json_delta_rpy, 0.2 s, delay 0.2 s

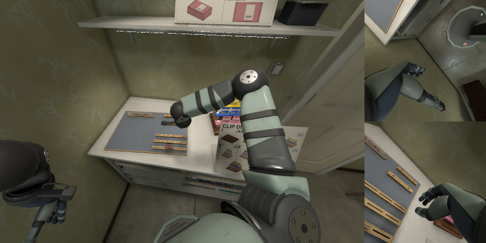R 537 -230 194, 12 2 -99, 80 -59 8, 14, tips 13 26 104, 20 52 106, 5 53 105, -8 34 55. L 265 249 337, -71 44 -55, -62 0 79, 81, tips 13 10 103, 18 -89 104, 3 -90 105, -11 -90 102. Base. Head -26 47. Camera 126 -35 718, 61 -30 -73, -43 -90 0

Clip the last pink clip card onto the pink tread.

{"right": {"position": {"x": -3.5, "y": 35.8, "z": -26.2}, "rotation": {"roll": -1.9, "pitch": 0.0, "yaw": 2.5}}, "left": {"position": {"x": -0.1, "y": 1.5, "z": -0.3}}}
